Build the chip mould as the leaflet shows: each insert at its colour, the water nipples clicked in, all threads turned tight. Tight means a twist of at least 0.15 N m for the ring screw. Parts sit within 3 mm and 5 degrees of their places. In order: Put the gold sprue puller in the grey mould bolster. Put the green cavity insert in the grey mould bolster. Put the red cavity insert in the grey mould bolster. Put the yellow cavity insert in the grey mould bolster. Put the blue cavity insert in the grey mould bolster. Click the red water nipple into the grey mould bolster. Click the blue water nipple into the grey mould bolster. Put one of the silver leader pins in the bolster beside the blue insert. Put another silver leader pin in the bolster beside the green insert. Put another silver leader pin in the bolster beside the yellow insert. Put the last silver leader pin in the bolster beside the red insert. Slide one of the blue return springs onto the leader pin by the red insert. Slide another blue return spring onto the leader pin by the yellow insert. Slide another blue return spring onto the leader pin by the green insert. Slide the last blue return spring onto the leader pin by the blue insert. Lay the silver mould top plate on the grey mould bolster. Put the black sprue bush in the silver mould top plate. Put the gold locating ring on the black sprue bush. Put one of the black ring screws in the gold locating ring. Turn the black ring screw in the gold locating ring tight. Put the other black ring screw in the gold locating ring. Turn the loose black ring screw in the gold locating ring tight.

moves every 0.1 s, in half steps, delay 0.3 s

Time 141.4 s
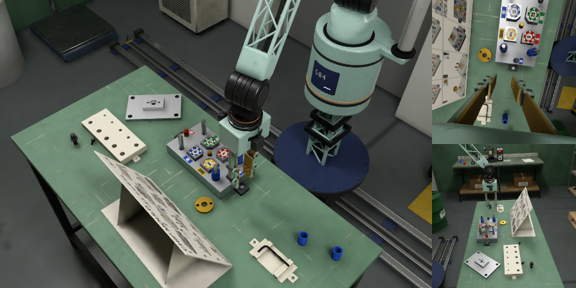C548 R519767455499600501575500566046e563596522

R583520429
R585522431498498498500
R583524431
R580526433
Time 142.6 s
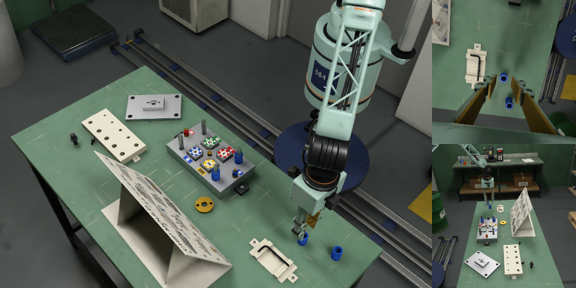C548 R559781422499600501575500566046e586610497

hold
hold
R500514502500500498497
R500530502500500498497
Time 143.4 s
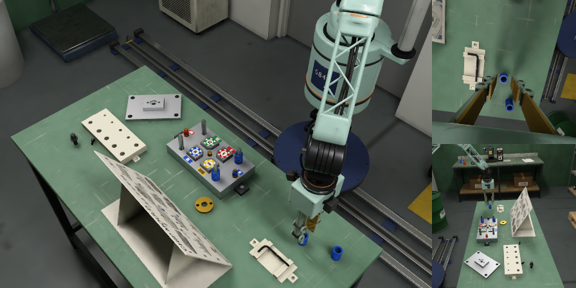C548 R559787422501600501575499567043e584614495

R500510502
R500506502
R500502500
hold
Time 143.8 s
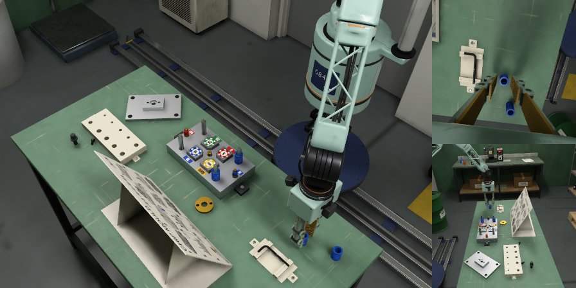C548 R559791421500600500575499567043e583616494

R500500500500500500460
R500500500500500500460
R500500500500500500460
hold
R500500500500500500466
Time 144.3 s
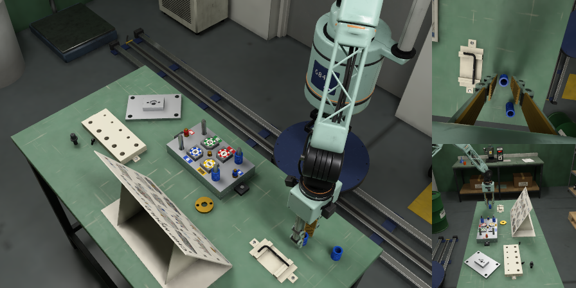C548 R559791421500600500575500567043e583616494

hold
hold
hold
R500490500
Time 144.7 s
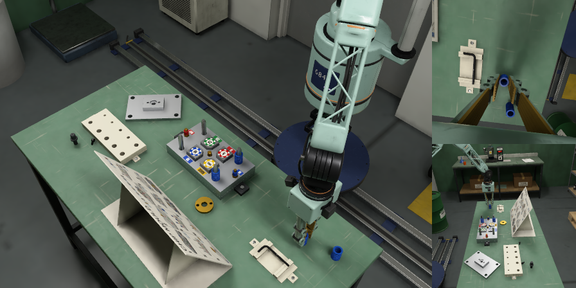C548 R559791421500600500575500567027e583616493

R500476500
R498446504
R495420509
R486402522
R475402535
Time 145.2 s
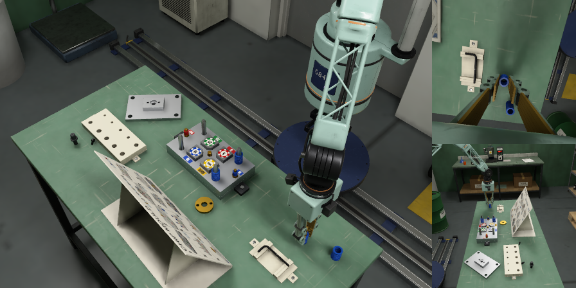C548 R559786422500600500575500567026e584613496

R461416554
R451432569
R442456582
R439472589
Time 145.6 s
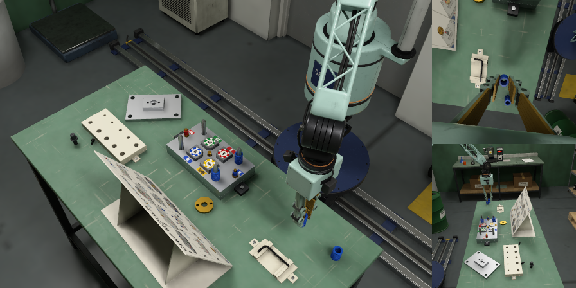C548 R554766429500600499575501567026e584599508

R437486591
R435494593
R433496593
R433496591
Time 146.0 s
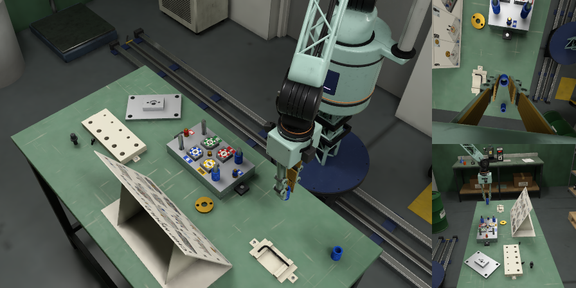C548 R542759446501600499575500567026e577589521

R435494591
R437496593
R435496593
R435496593
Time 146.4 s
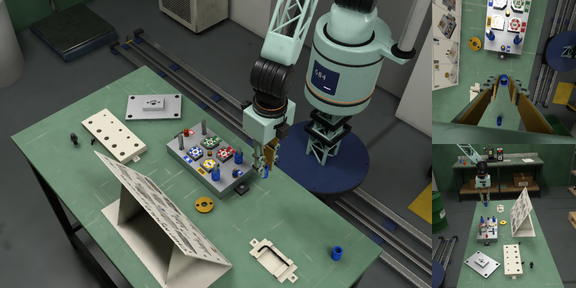C548 R528758465501600499575500567026e569585532

R435494593
R435498593
R435496593
R435496591
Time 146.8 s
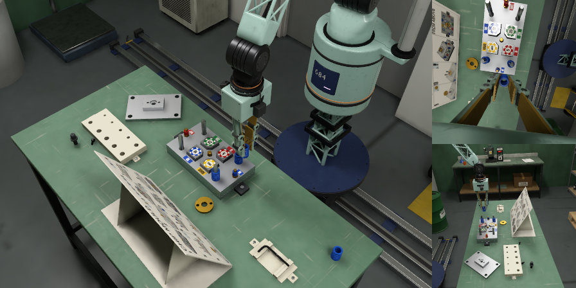C548 R514757485501600499575500567026e561581543

R433496591
R435500591
R437502591
R440506585502502504500
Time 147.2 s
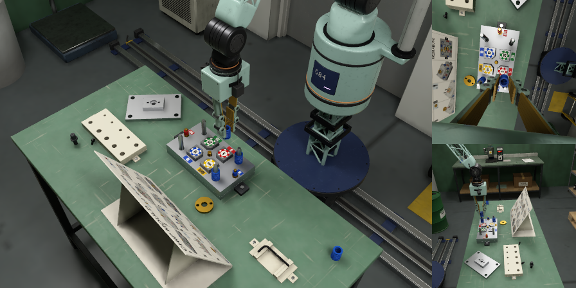C548 R500756504501600499575500567026e553579554

R451512567
R465516548
R481516528
R491514513
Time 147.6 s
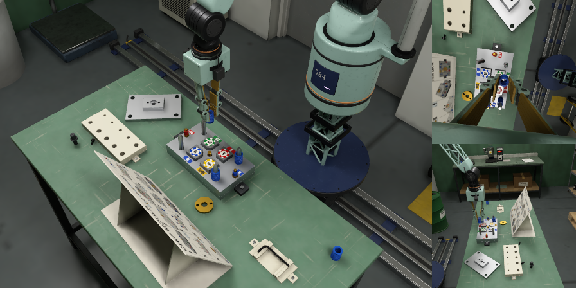C548 R488757521501600498575501566026e546579564

R496510504
R498508500
hold
hold
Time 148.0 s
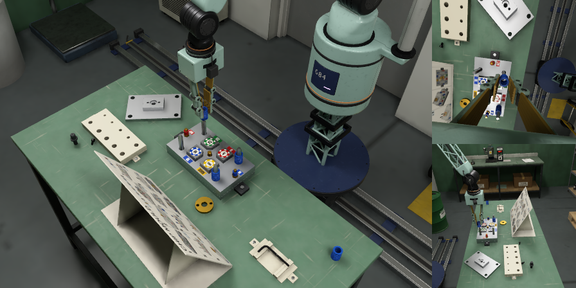C548 R485760525500600500575500566026e543580564

hold
R498514500
R498530500
R498546500
R500552500
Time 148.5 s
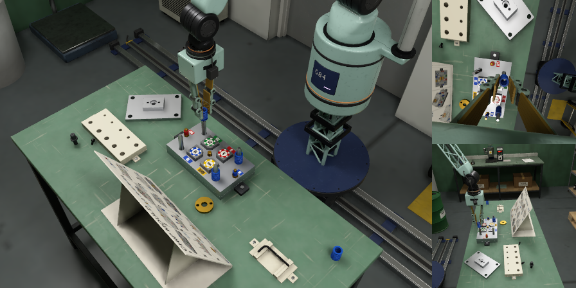C548 R485761525500600500575501566026e542581564

R500554500
R500554500
R500542500
R500530500
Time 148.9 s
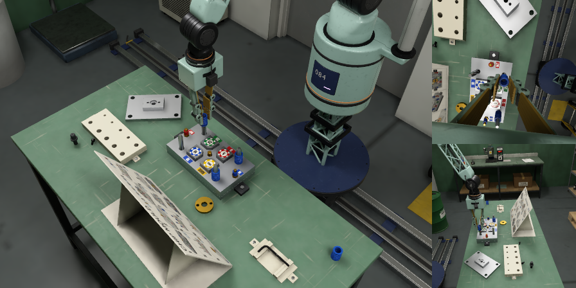C548 R485771525500600500575500566026e536587560

R500516500
R500508500
hold
R500500500
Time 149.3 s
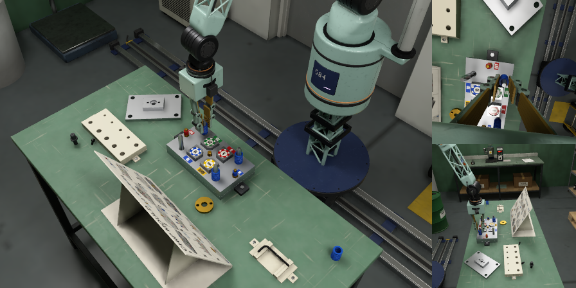C548 R485779525500600500575500566026e533591557

hold
hold
R500500500500500498511
hold
hold
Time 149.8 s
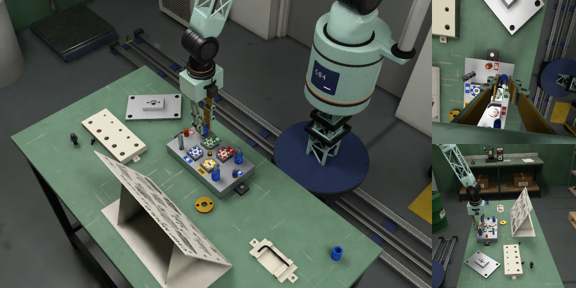C548 R485780525500600500575500566026e533592557

hold
R500492500
R500474500
R500452500
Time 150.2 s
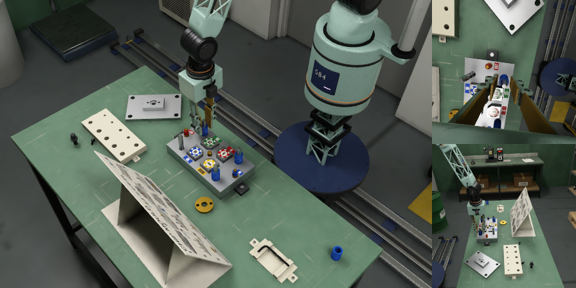C548 R485780525501600500575500566038e532592557

R500432500
R512430485500498500508
R536442456
R557466430
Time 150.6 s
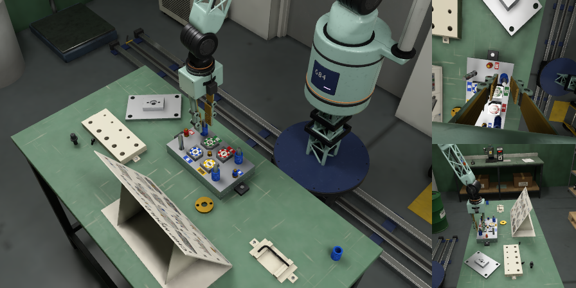C548 R485773525500600499575500566038e537586561

R568484419
R572496414
R573502412
R573504412
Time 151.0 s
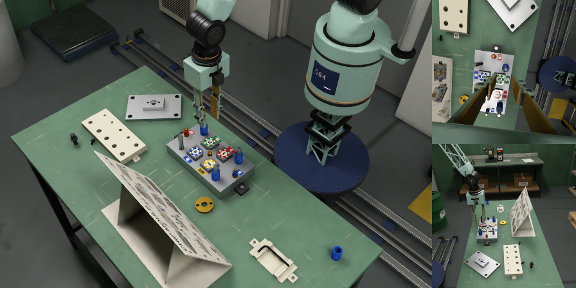C548 R493762515500600500575501567046e548581556

R571504412
R571504412
R573506412
R573506412
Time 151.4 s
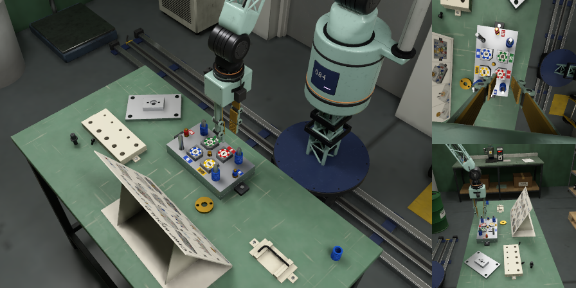C548 R509762497499600501575500567046e558582545

R573506412
R571504412
R571504412
R573504412
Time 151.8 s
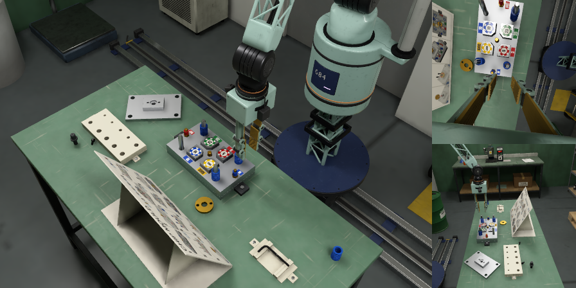C548 R524763479499600501575500567046e567584534

R573504412
R571504412
R571506412
R571506412
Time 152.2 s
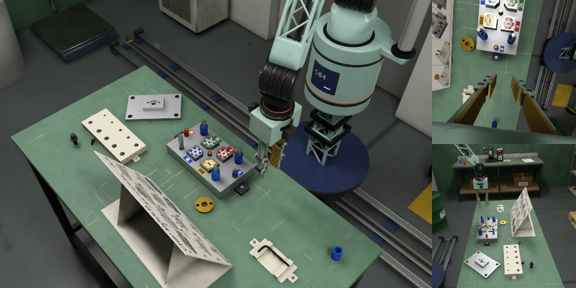C548 R539764461499600501575500567046e576588524

R573504412
R573504412
R571506412
R571510412
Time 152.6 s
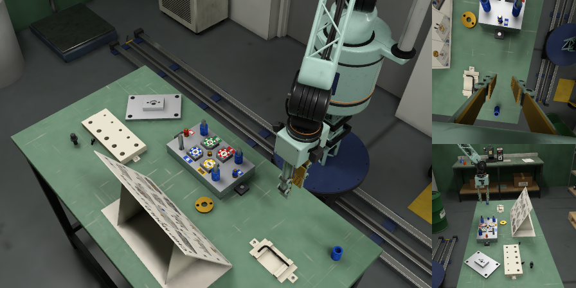C548 R554764443499600501575500567046e586593514

R572516414
R568530417
R561544425498500498500
R548552441
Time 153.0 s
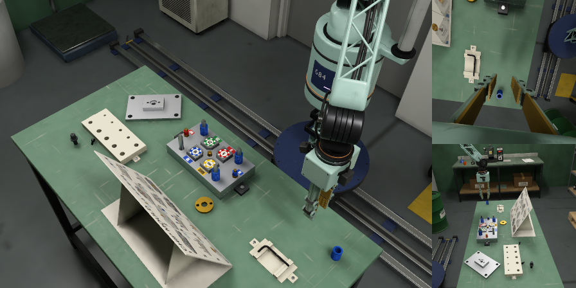C548 R570766424500600501575500567046e595600503

R528554463
R514544484
R503530494
R500518498
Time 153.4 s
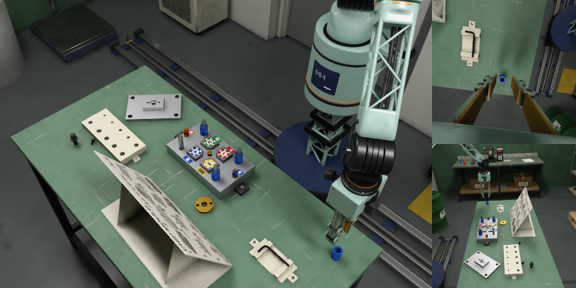C548 R582775410500600502575499567046e600611493

R498508500
R498504500498500498500
hold
hold
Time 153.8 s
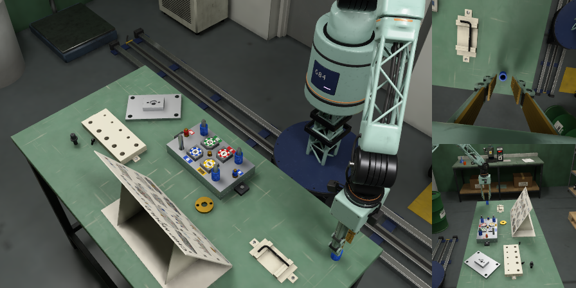C548 R583780409500600501575499567046e600613491

hold
R498516498500500502497
R495532494
R498542496
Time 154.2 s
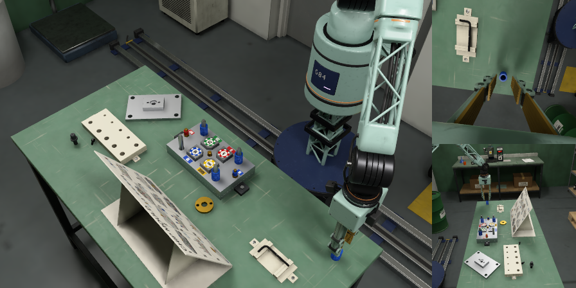C548 R583781409501600500575499567046e599613491

R498538500
R500528500
R500518498
R500510500
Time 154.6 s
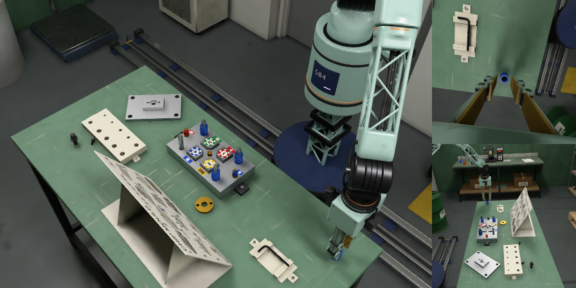C548 R582787408500600501575499567043e599618488

R500506500
R500504500
hold
R500500502500500500460
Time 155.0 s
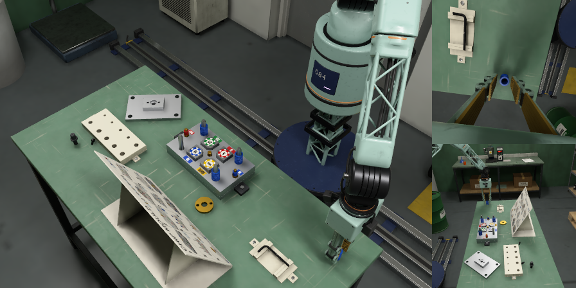C548 R582791408500600500575500567043e599620487

R500500502500500500460
R500500500500500500460
R500500498500500500462
hold
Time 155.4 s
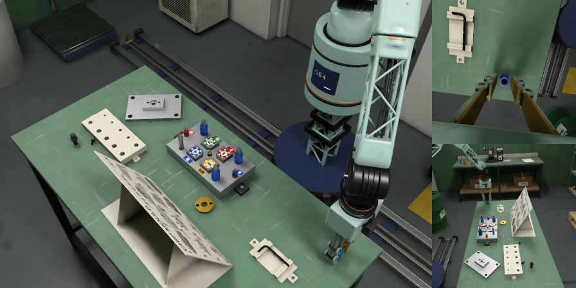C548 R582791408500600500575500567038e599620487

hold
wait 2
R500490502
R500476502
R498446502
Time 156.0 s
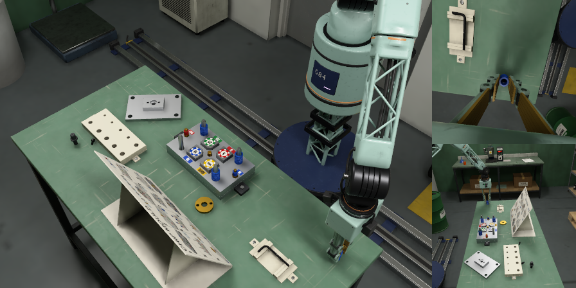C548 R582791408500600500575500567026e599620487

R493420507
R480402518
R467402530
R448416544
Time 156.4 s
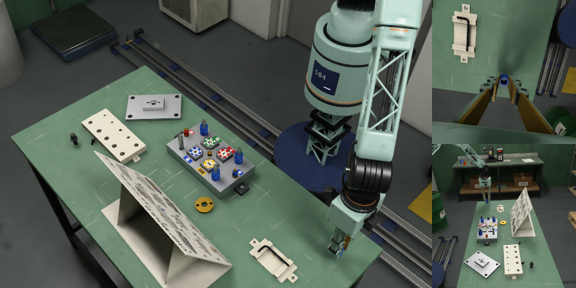C548 R581781409500600499575501567026e599613491

R436434557
R422458566
R419474571
R415488573
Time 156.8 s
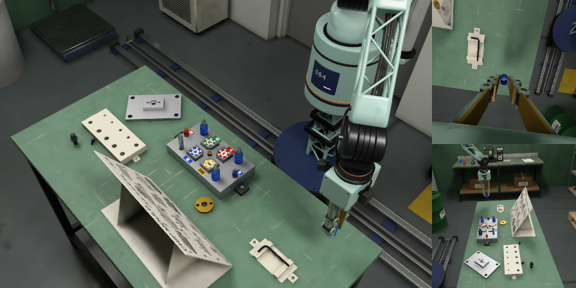C548 R571763418500600499574501567026e595600503

R413494575
R413498575
R413494575
R413494575
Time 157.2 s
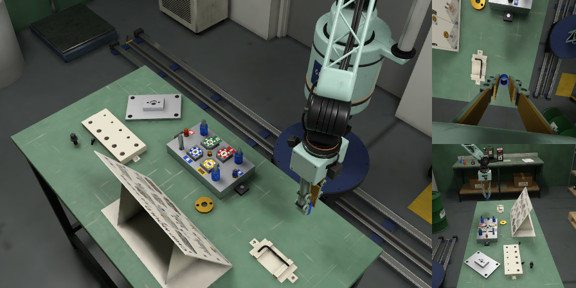C548 R554759432501600499574500567026e585593513

R413496575
R415496573
R415496575
R413496575
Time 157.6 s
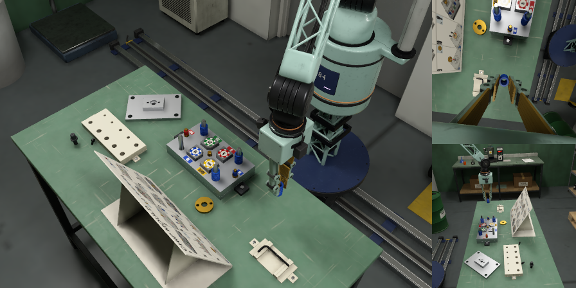C548 R536759448501600499574500567026e574590522

R413496575
R415498573
R415496573
R413496573
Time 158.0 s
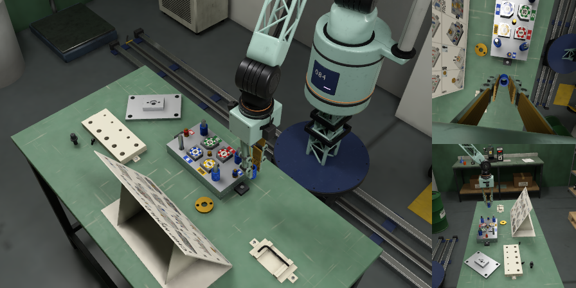C548 R517758464501600499574500567026e564588531

R413496575
R413496573
R415496573
R415496573
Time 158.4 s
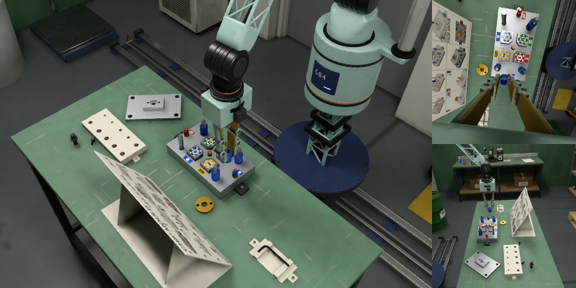C548 R499757479501600499574500567026e553587540

R415498573
R417502573
R423508568
R437512555
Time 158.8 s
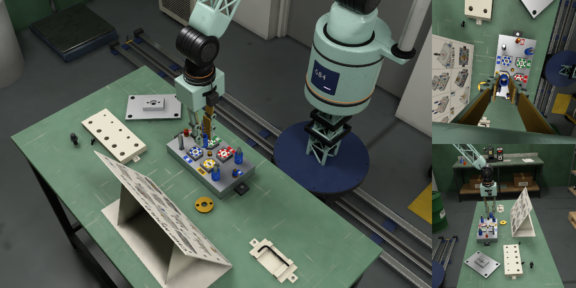C548 R481756495501600499575500567026e543588549

R456516539
R474516521
R487514509
R494510503
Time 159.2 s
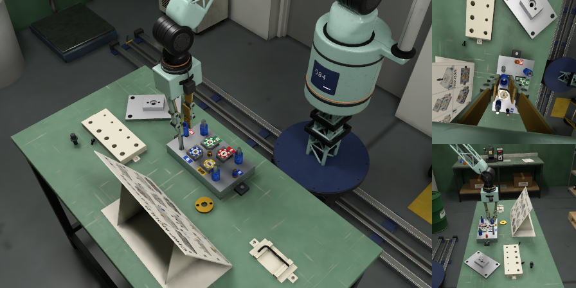C548 R468759507501600499575499567026e535591556

R498506500
hold
hold
hold
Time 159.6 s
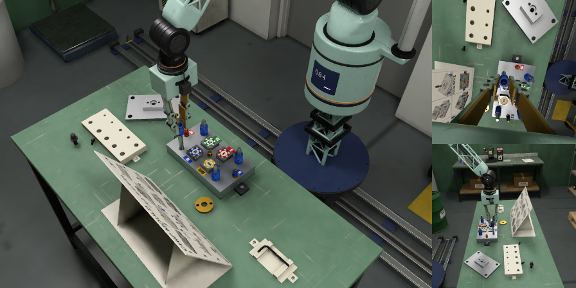C548 R466761508500600500575500567026e533592555

R500516500
R500532498498500500500
R498546498
R500550500
R500554500
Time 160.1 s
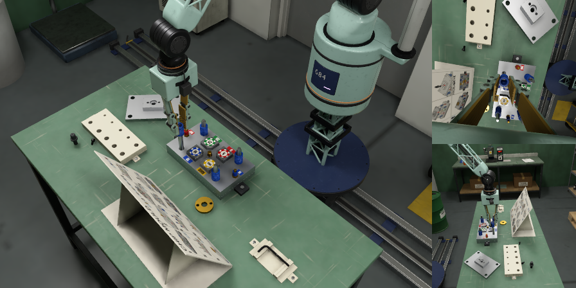C548 R466763508500600500575500567026e532594554

R500554500
R500540500
R500528500
R500516500
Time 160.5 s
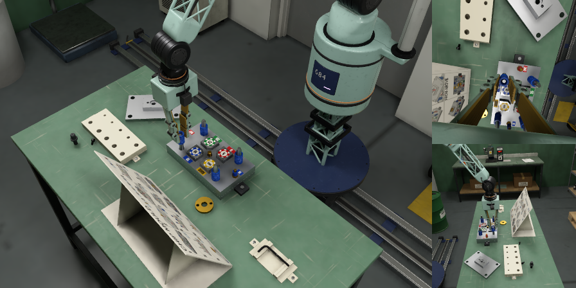C548 R466774507500600500575500567026e527600551

R500508500
hold
hold
R500502500500500500511
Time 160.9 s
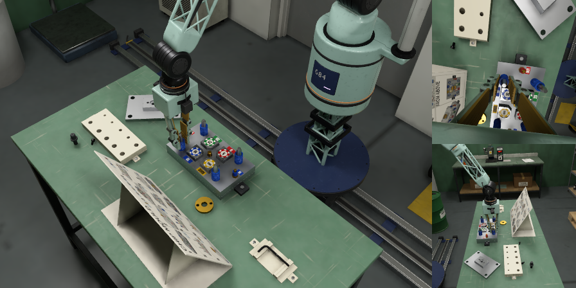C548 R466780508500600499575501567026e526602550

hold
hold
hold
R500490500
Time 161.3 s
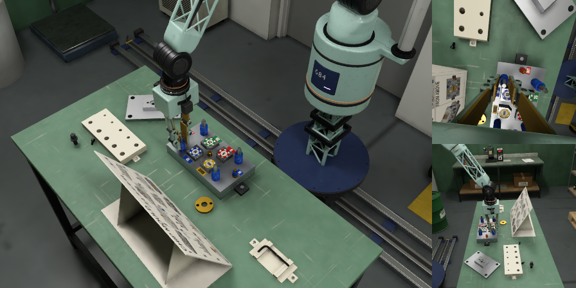C548 R466780508500600499575501567034e526602550

R500474500
R500452500
R500432500
R492434519502492500536
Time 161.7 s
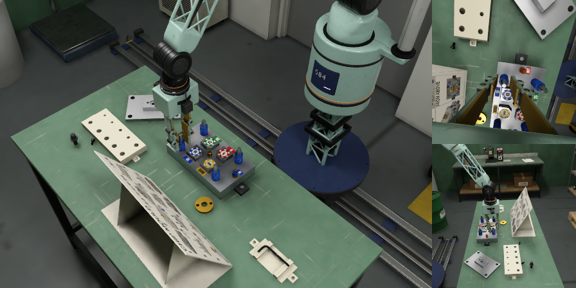C548 R466778508500600499575501567038e526601550

R475454551502480498500
R462484578500470498500
R455506593500464498500
R456516597502462500500
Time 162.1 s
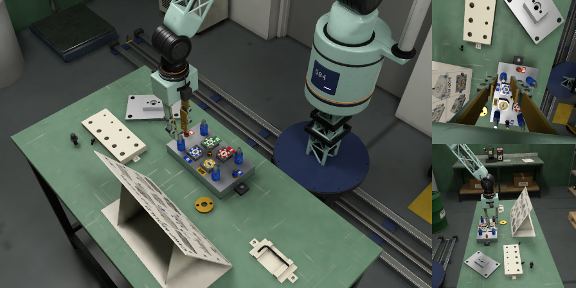C548 R464765512499600500570501571038e531594556

R454522597502462500500
R456524597502462500500
R456524597502464502500
R456528597502464502500
